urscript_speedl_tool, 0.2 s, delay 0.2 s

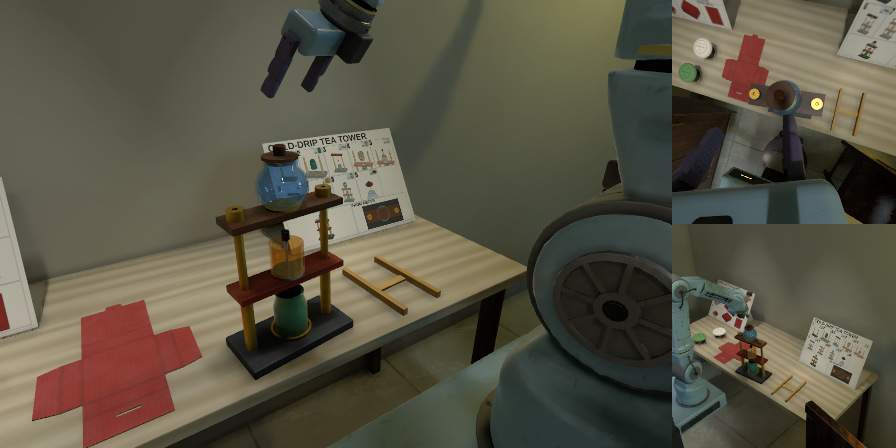R -38 33 556, -51 80 31, 52 -1 85, 72. Camera 477, 0 40 92, 100 1 0

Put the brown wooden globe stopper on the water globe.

speedl(in_tool([0.003, 0.001, -0.006, 0.00, 0.00, 0.00]), a=5)
rq_move(0)
